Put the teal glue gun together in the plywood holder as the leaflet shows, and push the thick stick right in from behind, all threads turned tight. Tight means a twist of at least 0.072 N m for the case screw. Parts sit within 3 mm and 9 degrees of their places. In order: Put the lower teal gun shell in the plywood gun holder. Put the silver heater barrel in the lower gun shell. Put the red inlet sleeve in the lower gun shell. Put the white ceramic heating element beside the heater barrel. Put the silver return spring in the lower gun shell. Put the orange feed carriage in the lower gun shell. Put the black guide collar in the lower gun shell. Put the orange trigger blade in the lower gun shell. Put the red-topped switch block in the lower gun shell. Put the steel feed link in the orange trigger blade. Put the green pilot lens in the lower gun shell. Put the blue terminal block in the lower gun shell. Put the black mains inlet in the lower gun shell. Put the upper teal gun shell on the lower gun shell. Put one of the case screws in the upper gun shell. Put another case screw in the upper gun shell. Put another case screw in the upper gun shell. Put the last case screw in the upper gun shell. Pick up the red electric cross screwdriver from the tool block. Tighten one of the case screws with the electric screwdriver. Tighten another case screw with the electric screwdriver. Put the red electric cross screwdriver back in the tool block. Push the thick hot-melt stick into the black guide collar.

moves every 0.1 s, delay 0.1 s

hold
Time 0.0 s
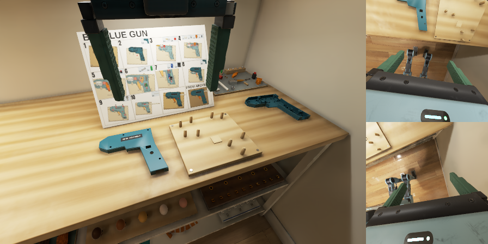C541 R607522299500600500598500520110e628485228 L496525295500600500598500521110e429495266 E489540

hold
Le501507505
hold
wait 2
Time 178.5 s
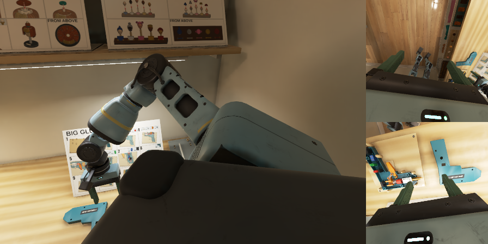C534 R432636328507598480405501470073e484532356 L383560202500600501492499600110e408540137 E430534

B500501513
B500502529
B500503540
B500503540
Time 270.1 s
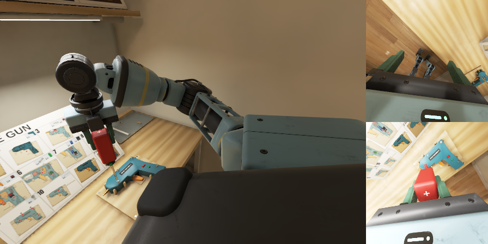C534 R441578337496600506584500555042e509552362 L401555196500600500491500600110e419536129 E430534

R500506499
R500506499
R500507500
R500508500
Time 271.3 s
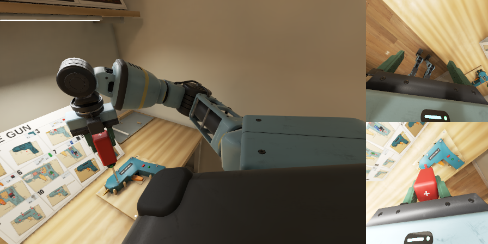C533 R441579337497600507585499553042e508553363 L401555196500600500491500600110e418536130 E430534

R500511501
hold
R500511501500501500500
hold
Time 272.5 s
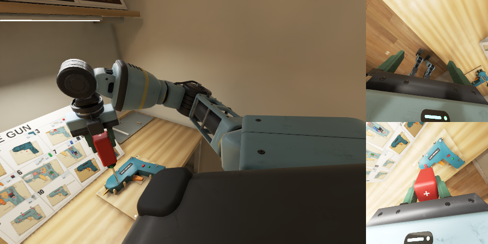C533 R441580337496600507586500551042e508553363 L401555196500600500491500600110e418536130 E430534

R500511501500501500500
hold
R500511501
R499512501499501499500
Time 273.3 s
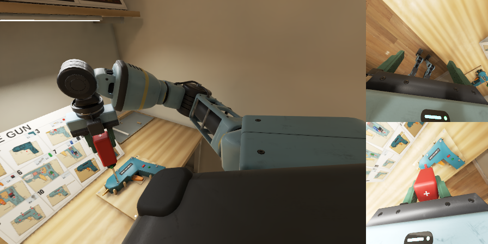C533 R441580337496600507586500552042e509553363 L401555196500600500491500600110e418536130 E430534

R499500501500500500500
hold
hold
hold
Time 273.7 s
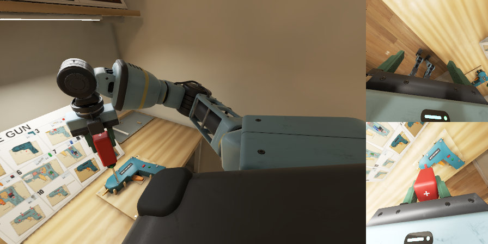C534 R441580337497600506585500552042e509553362 L401555196500600500491500600110e419535129 E430534

hold
R500499500500497500500e502495501
R500497500500494500500e504490502
R500492501500495500500e502487501
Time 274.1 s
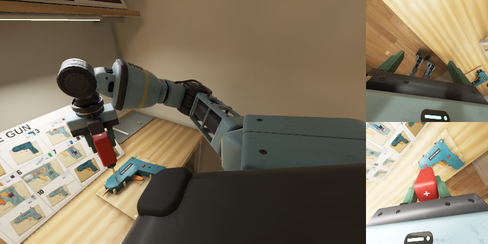C534 R441580337496600506583500556042e510551363 L401555195500600500491500600110e419535129 E430534

R499487502e500485500
R496489510501500501500e501484500
R493493518501502501500e504487501
R492496524
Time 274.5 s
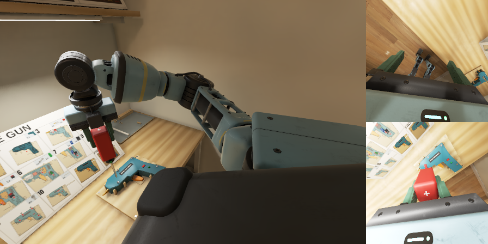C534 R439576341496600507583500556042e510545363 L401555196500600500491500600110e419536129 E430533

R491499525500502500500
R493502518
R496504510
R499503504
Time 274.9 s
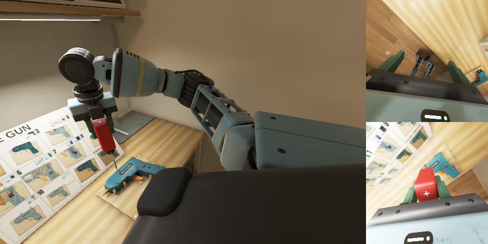C534 R436577349496600507583500555042e510545363 L401555196500600500491500600110e419535129 E430534

hold
hold
hold
R501500499500501500500
R501502499
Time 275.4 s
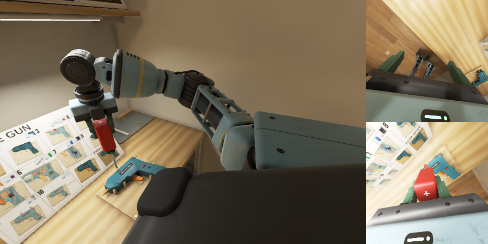C534 R436577349496600507584500555042e510545363 L401555196500600500491500600110e419535129 E430534

R501504500
R500504500499500500500
R500502499
hold
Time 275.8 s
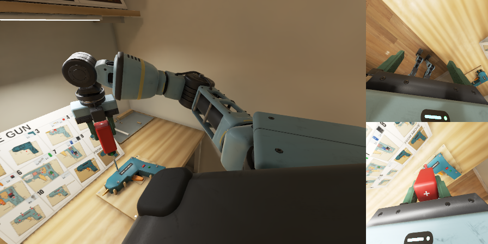C534 R437579349496600506584500554042e511546363 L401555196500600500491500600110e419536129 E430534

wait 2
R500501500
R500504500
R500507500
R500509500
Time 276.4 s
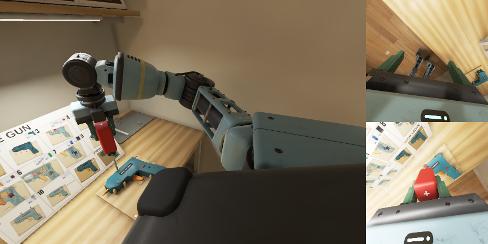C534 R437579349496600506584500554042e511546363 L401555196500600500491500600110e418536129 E430534

R500510500
R500511501
R499512501500501499500
hold
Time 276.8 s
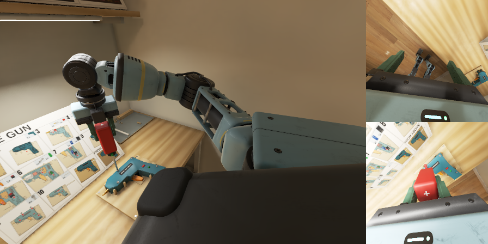C533 R436579349495600507584500554042e510546363 L401556196500600500491500600110e418536130 E430534

hold
hold
hold
R500512501499501500500
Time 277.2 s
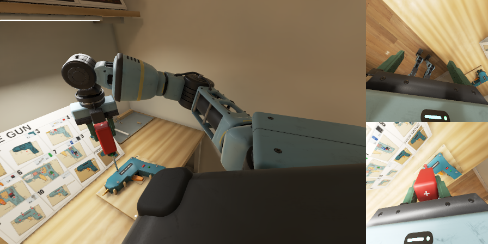C533 R436579349496600507584500554042e510546363 L401555196500600500491500600110e418536130 E430534

hold
R500512501
hold
hold
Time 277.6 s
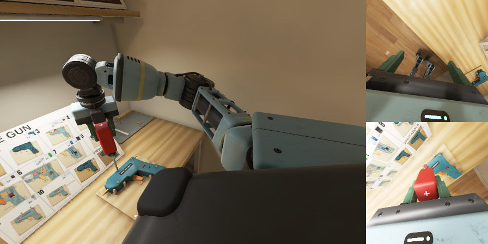C533 R436580349496600507585500553042e510547363 L401555196500600500491500600110e418536130 E430534

R500512501500501499500
hold
hold
R500512501
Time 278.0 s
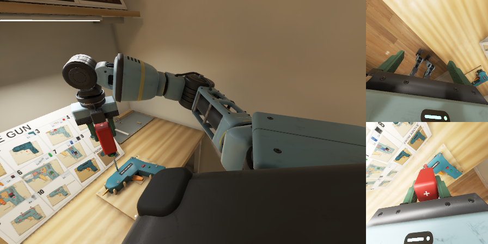C533 R436580349496600507585500552042e510547363 L401555196500600500491500600110e418536130 E430534

hold
R500512501499501499500
hold
R500512501
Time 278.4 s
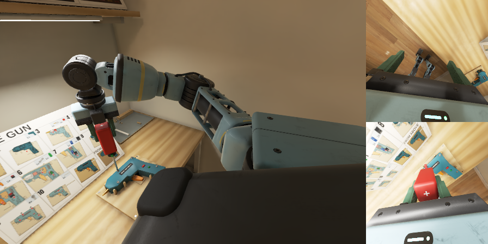C533 R436580349496600507586500551042e510547363 L401555196500600500491500600110e418536130 E430534

hold
R500512501
R500512501500501500500
hold
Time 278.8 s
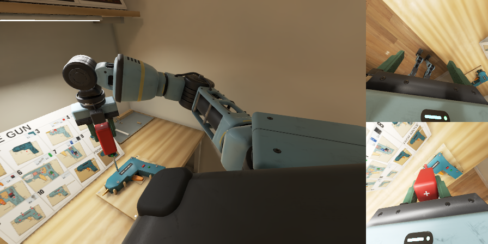C533 R436580349496600507586500552042e510547363 L401555196500600500491500600110e418536130 E430534

hold
R500513502499503500500
hold
R500512502
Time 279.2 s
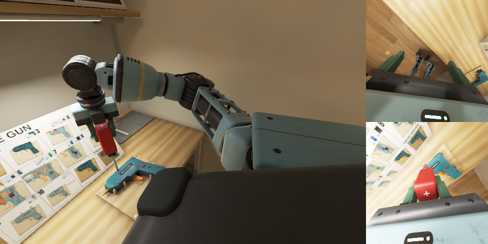C533 R436580349496600507585500552042e510547364 L401555196500600501491499600110e418536130 E430534

hold
hold
hold
R500512501499504499500
hold
R500513501
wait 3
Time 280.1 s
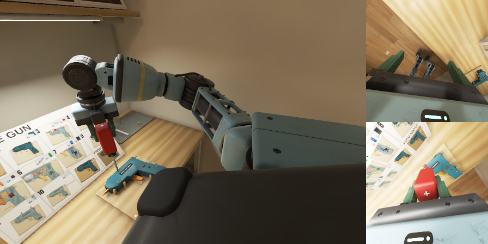C533 R436580349496600507586500551042e510547363 L401555196500600500491500600110e418536130 E430534

R500512501
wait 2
R500508501499497500500
R500504501499492500500
R500497502499493499500
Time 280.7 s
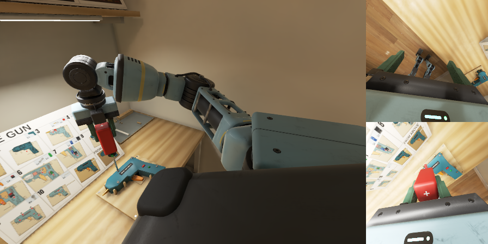C534 R437580349495600506583500556042e511547363 L401555196500600500491500600110e418536129 E430534

R502491505
R508490516500501500500
R514494526500502500500
R517498532500502500500
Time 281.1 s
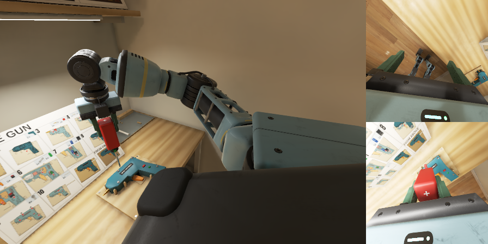C534 R440577356496600505583500556042e514546364 L401555196500600500491500600110e419535129 E430534

R517499531500502500500
R512501523500502500500
R507504513
R503503505
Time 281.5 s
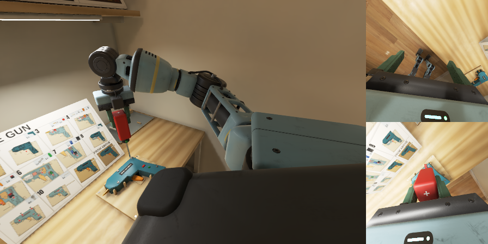C534 R445578366496600505584500554042e521547365 L401555196500600500491500600110e419535129 E430534

R501501502
hold
hold
R500499498501500500500
